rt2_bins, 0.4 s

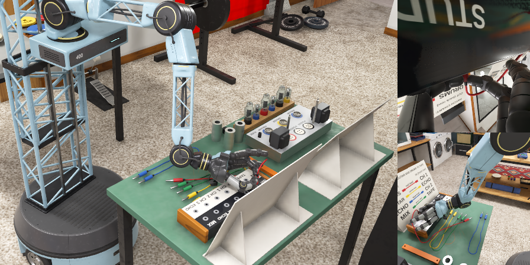R 957 -15 99, 89 40 -20, -37 91 18, 6, tips 0 -12 158, 30 94 176, 0 17 159, -30 94 176. Base. Camera 1485 -1293 1184, -43 71 -55, 83 55 5

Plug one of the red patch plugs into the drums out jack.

0 128 128 116 127 134 130 255 128 129 128 128 128 128 128 128 128 128 128 128 128 128 128
